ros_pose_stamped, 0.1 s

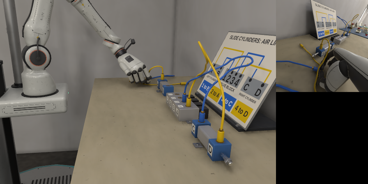R 590 8 3, 38 12 -92, 30 -96 0, 0, tips 25 54 154, 31 75 157, 10 64 89, -15 61 79, -31 60 72. Base. Camera 244 -1207 332, 24 93 -28, 97 -25 0
pose: {position: {x: 0.5904, y: 0.0084, z: 0.0026}, orientation: {x: -0.968, y: -0.147, z: -0.203, w: 0.030}}
gripper: {position: 0.0000}
thumb: {thumb_x: 0.0253, thumb_y: 0.0543, thumb_z: 0.1545}
index: {index_x: 0.0307, index_y: 0.0751, index_z: 0.1567}
middle: {middle_x: 0.0095, middle_y: 0.0638, middle_z: 0.0887}
ring: {ring_x: -0.0145, ring_y: 0.0611, ring_z: 0.0793}
little: {little_x: -0.0314, little_y: 0.0596, little_z: 0.0719}
base: {forward: 0.0000, left: 0.0000, turn_left: 0.000}

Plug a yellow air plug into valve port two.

pose: {position: {x: 0.5912, y: 0.0103, z: 0.0012}, orientation: {x: -0.968, y: -0.146, z: -0.201, w: 0.031}}
gripper: {position: 0.0002}
thumb: {thumb_x: 0.0258, thumb_y: 0.0651, thumb_z: 0.1493}
index: {index_x: 0.0286, index_y: 0.0651, index_z: 0.1511}
ring: {ring_x: -0.0147, ring_y: 0.0622, ring_z: 0.0787}
little: {little_x: -0.0310, little_y: 0.0602, little_z: 0.0713}
base: {forward: 0.0001, left: 0.0001, turn_left: 0.000}
